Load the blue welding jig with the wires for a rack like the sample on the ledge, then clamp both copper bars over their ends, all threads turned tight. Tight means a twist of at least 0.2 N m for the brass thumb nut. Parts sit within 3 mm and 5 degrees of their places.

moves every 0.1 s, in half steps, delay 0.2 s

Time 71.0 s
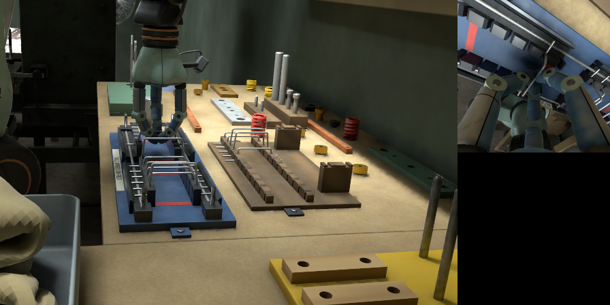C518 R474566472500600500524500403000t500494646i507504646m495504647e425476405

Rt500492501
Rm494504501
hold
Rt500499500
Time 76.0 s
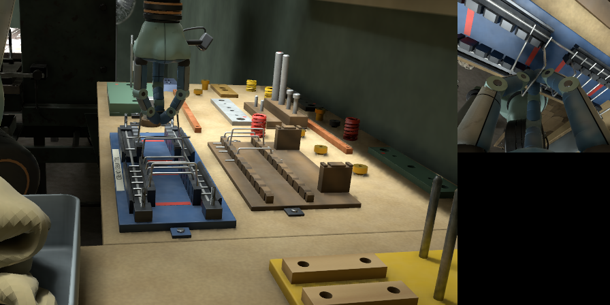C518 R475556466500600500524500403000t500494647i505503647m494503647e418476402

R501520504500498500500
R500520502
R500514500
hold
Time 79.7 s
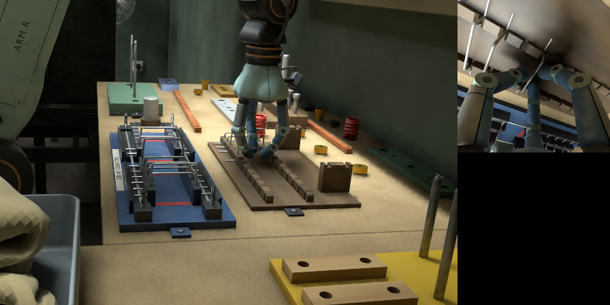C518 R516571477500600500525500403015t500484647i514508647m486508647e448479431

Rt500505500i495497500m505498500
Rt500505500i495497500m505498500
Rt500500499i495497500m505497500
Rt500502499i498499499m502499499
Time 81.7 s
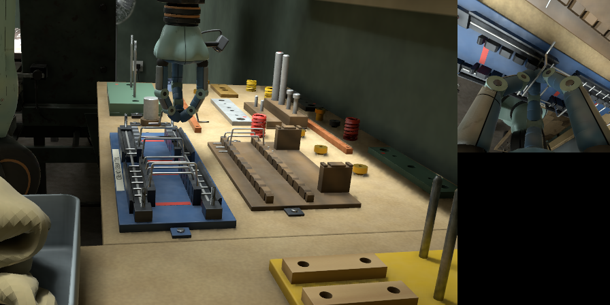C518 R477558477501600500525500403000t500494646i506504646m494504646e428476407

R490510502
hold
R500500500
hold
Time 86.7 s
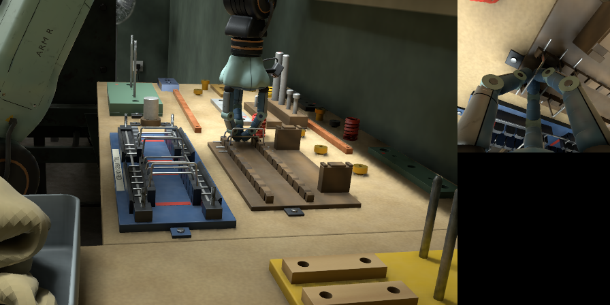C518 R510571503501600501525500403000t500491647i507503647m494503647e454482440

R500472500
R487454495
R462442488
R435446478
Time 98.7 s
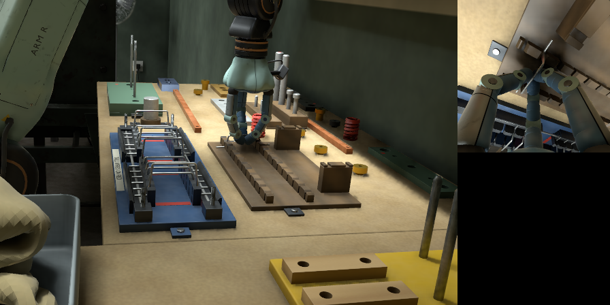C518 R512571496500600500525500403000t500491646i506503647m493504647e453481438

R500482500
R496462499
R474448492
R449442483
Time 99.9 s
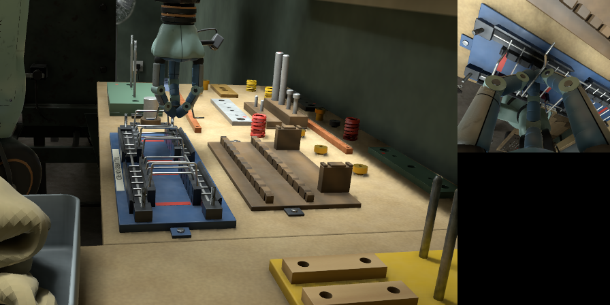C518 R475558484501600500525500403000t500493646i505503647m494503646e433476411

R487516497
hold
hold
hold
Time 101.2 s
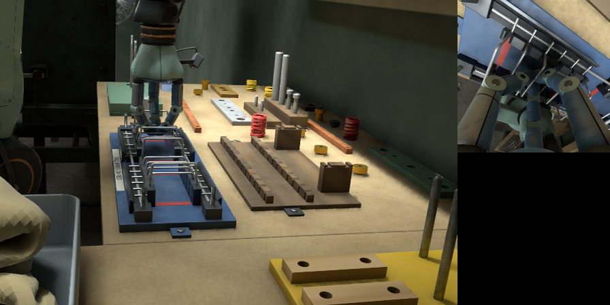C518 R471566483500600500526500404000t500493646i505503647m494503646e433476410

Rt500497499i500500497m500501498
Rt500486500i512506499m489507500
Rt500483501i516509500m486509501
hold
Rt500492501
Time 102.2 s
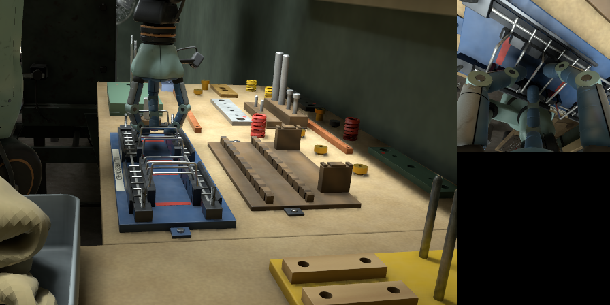C518 R471566483500600500526500404027t500480644i520511646m480510646e433476410

Rt500487504
R498490502t500487504m497505502
R498472502t500486504i501502501
R503466503502492498500i500501500
R513470505503476495500t500496502i499500500m499502500
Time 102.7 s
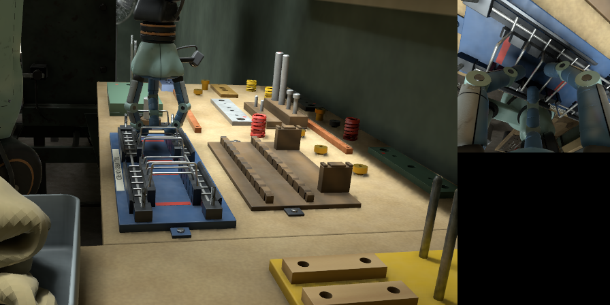C518 R471564483501600500526500404034t500475646i522513647m478513647e432476409

R522480507503462493500t500506499m501498499
R529488510503450493500t500508498m502497499
R534492513500440492500t500507498i500499500
R537494516500436492500
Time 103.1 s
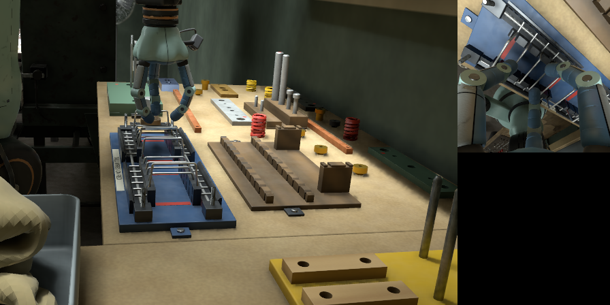C518 R475558484504600503546501411038t500471648i521513647m477514647e432476409

R537494518498434492500
R537496520498434490500
R536496523498436490500
R536496523498436490500
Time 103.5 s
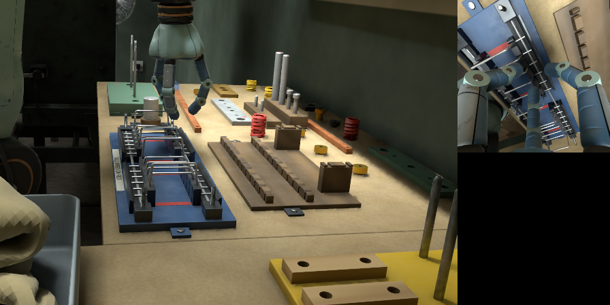C518 R483557488508600505583496444033t500475647i521512647m478512647e434475414

R538498522496434491500
R538500524495434489500
R539502526495434489500
R539500526493436489500
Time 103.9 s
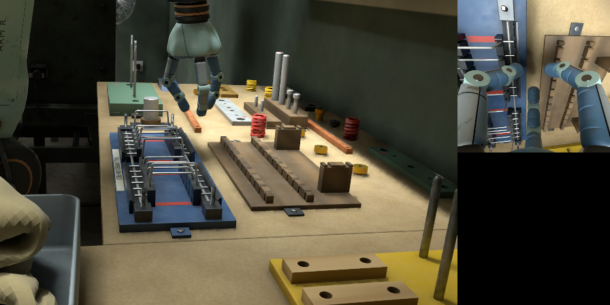C518 R491556493512599508599489490033t500475647i521512647m478512647e437475419

R539502528493436487500
R539504528493436487500
R541504528491434488500
R541504528491434488500
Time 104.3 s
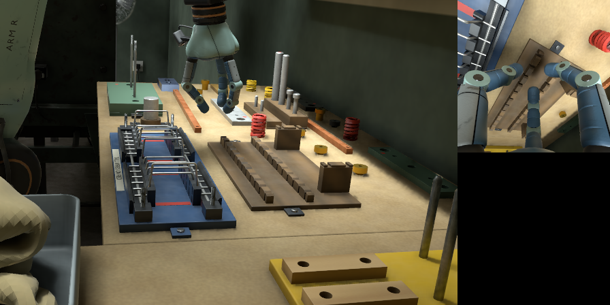C518 R500557499516598510591482538033t500475647i521512647m478512647e441476425

R539504526491436488500
R541506526489436488500
R543508527489436486500
R543508527489436486500
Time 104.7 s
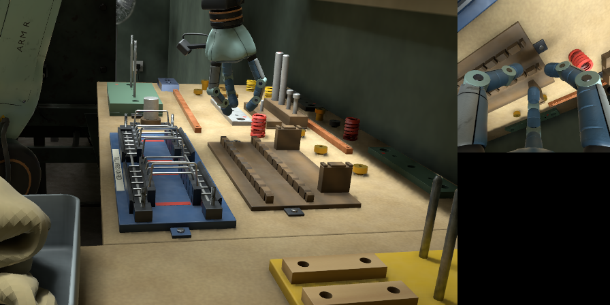C518 R509557505519597511560479577033t500475647i521512647m478512647e446478432

R541508526487438487500
R542510523487438487500
R544510523487436487500
R544510521485436487500
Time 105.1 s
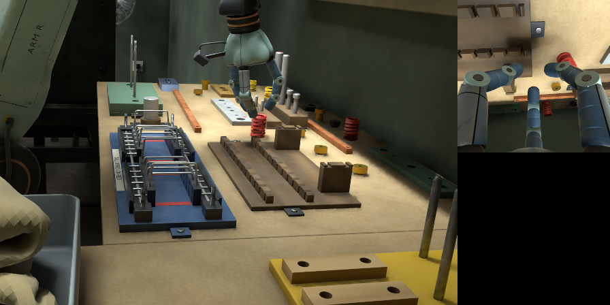C518 R519559511523597512515484598033t500475647i521512647m478512647e451481438

R542512521483436487500
R541514519485438487500
R543516517485438487500
R545516517483438487500
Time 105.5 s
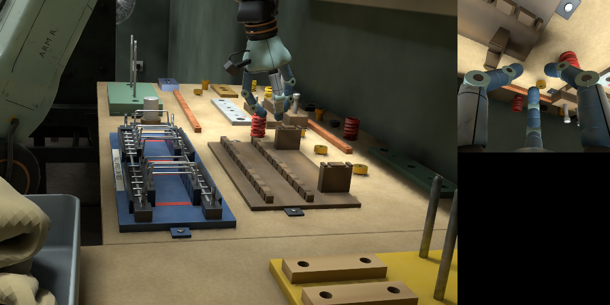C518 R528562516525596513466496594033t500475647i521512647m478512647e457484444

R545514517481438488500
R545516517481438488500
R544516515481440490500
R544516515481438490500
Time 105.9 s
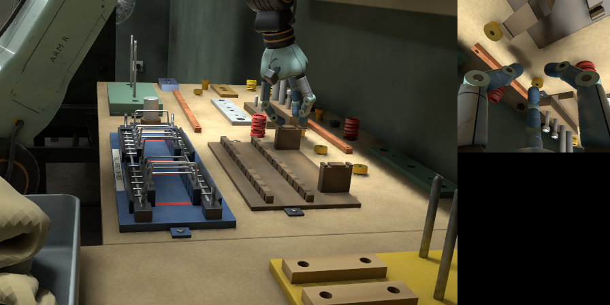C518 R538565519528595512427512567033t500475647i521512647m478512647e463489450

R542516515481438490500
R540516514480442492500
R533514511483450496500
R524510507487462497500
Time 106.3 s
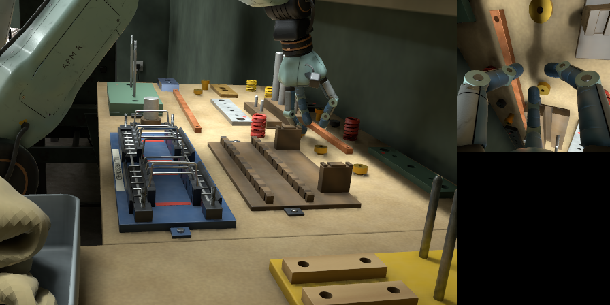C518 R548569522528595512406525525033t500475647i521512647m478512647e470495456

R515506503491476498500
hold
R500500502
hold
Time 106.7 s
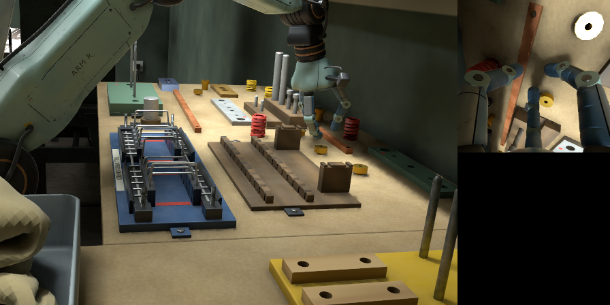C518 R553571524527596510404527499033t500475647i521512647m478512647e473499458

hold
hold
R502500502496486499500
R505502503492474500500
R509504504492472500500
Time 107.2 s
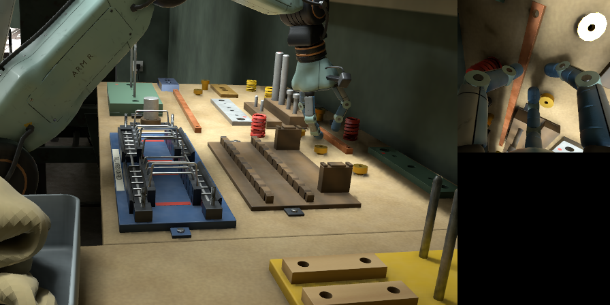C518 R553571524527596510404528497033t500475647i521512647m478512647e473499459

R512506506492476502500
R516508507491486506500
R520510506492496512500
R515512505491500516500
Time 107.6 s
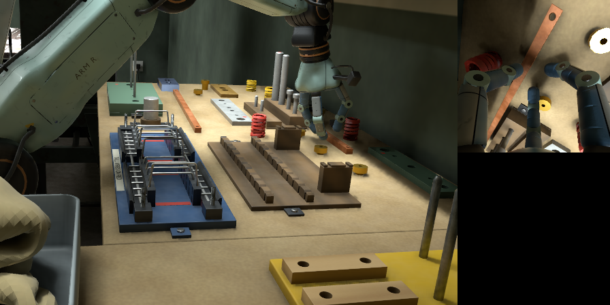C518 R555571525524597509406526477033t500475647i521512647m478512647e477503462

R509514502492502518500
R502516502494500512500
R500514500499500504500
R500510500
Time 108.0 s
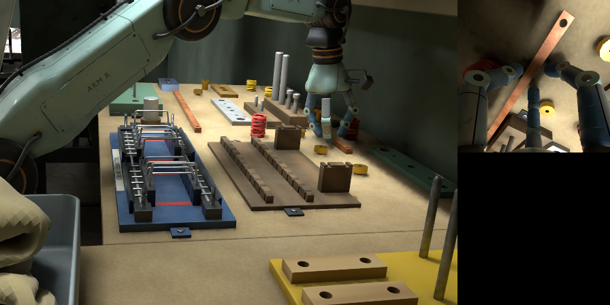C518 R557574526513599503404513476033t500475647i521512647m478512647e483514468

Ri500501500
hold
Ri500502500m501502500
Rt500506500i496499500m505499500
hold
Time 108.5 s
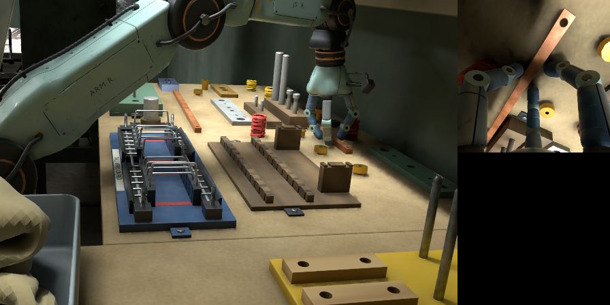C518 R557575526512599503404512476033t500475647i522511646m478511646e484514468

Rt500506500
Rt500500499i496499500m504498500
Ri496499500
Ri497499501m503498501
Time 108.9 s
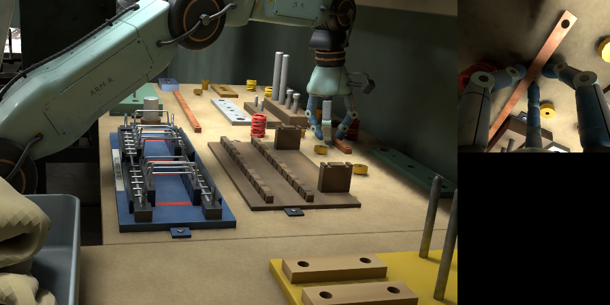C518 R557575526512599503404512476024t500480647i518510646m483510646e484514468

Ri497499501m503498501
Ri497498500m503498500
Ri496498500m504498500
Ri496498500m504498500
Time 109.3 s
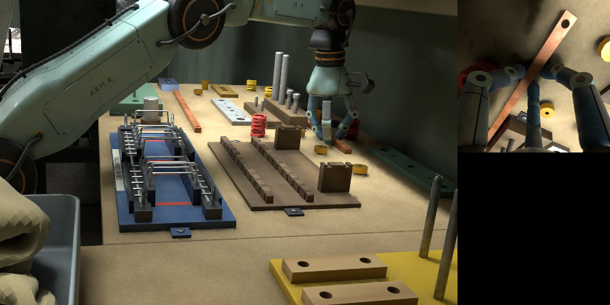C518 R557575526512599503404512476020t500479646i515508646m486508646e484514468

Ri496498500m504498500
Ri496498500m504498500
Ri496498500m504498500
Ri496498500m504498500
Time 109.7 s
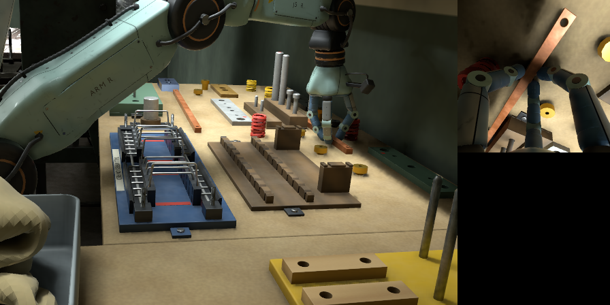C518 R557575526512599503404512476015t500478647i511506646m490506646e484514468

Ri501501500m504498500
Rt500501500m504497500
Ri502501500m504497500
Rt500505499i495497498m504497498
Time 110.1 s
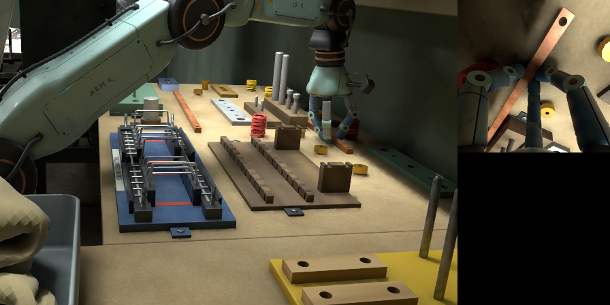C518 R557575526512599503404512476012t500477647i510506646m493505646e484514468

Rt500512495i486492493m511493492
Rt500518492i480488487m517489486
Rt500518491i481489486m518488485
Ri481489487m519488486
hold
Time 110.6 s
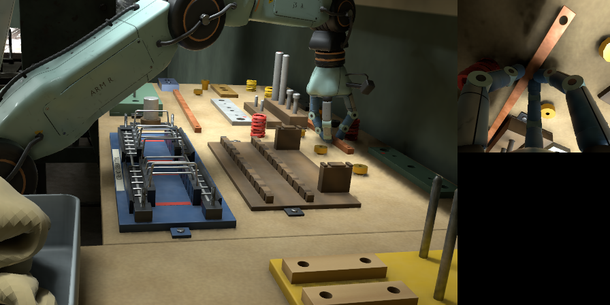C518 R557575526512599503404512476007t500479647i506504645m495504645e484514468

R502498498
R501492496
R505490485
R508492472i482489486m519488485
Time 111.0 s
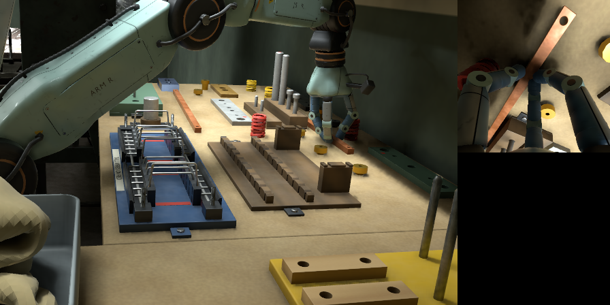C518 R557575526512599503404512476007t500479646i506504645m495504646e484514467

R510496461
R510498455
R512494452
R512494454
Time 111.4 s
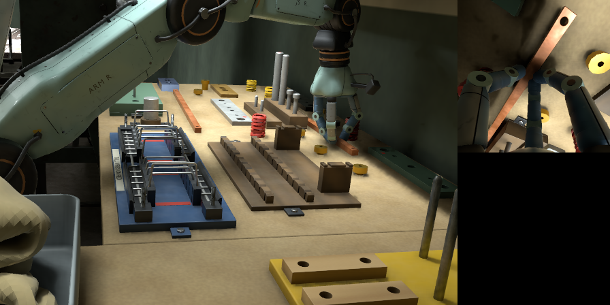C518 R559575519512599503404512476007t500479646i506504645m495504646e483510463

R511496457
R512498454
R512496452
R512496452
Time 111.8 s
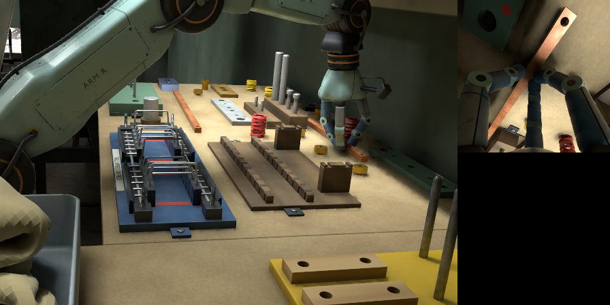C518 R561575510512599503404512476007t500479646i506504645m495504646e483507458

R512496454
R511498457
R509498465
R506496474
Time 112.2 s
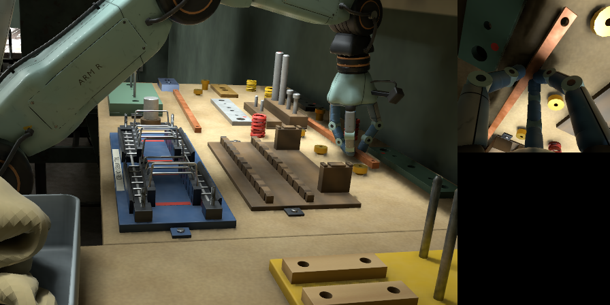C518 R564574499512599503404512476007t500479646i506504645m495504646e482503452

hold
R501498496
hold
hold
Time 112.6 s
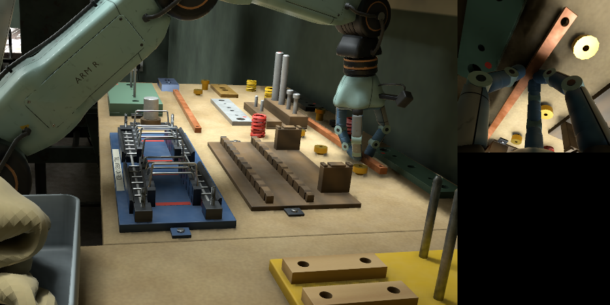C518 R565574494512599503404512476007t500479646i506504645m495504646e482502451

Rt500513494i486491490m515491489
Rt500505498i495497497m505497497
Rt500499500i501501500m499500500
R498498500t500497500i503501500m497501500
R498500500t500495500i504502500m496502500
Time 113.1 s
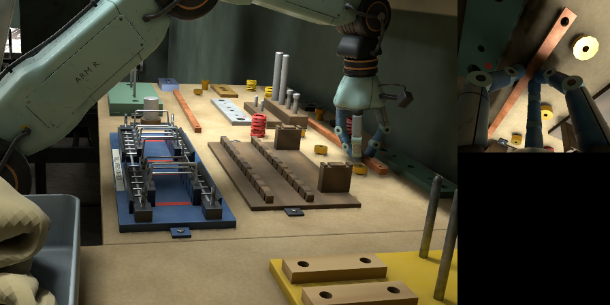C518 R565574494512599503404512476008t500479646i507505646m494504646e482502451

Rt500491500i512507500m487508500
Rt500496500i512507501m487507500
Rt500502500
R500500500502500498500
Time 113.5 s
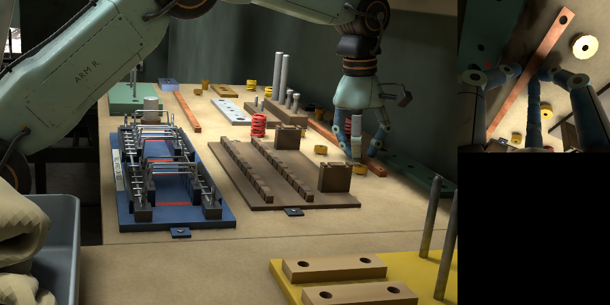C518 R565574494512599503404512476028t500471646i516510646m484510646e482502451

R500496500506504488500
R496490501514510478500i501500500
R486480511519516473500
R479474525521520475500
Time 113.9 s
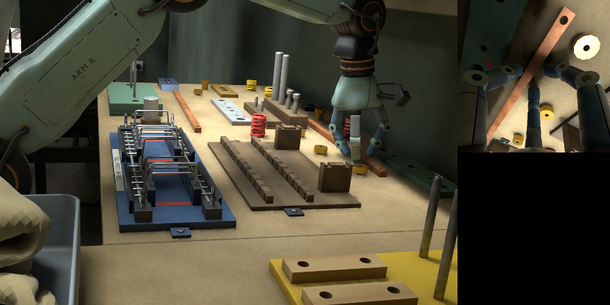C518 R565573494520598507404522480032t500475646i521512646m480512646e478497448

R474474549512506479500
R471478570498490484500
R473492582492488492500
R482506582492496500500
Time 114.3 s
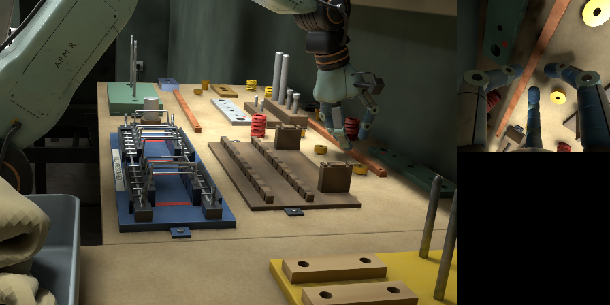C518 R560568505536592514409538486032t500475646i521512646m479512646e469491447

R489514562495506507500
R495514540500512510500
R498508519501510506500
hold
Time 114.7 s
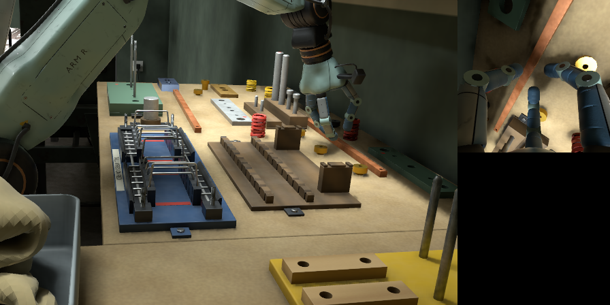C518 R557570518533594509407534488032t500475646i521512646m479512646e472497456

hold
hold
R504504501496490501500
R509506504490480502500
R508508510491484506500
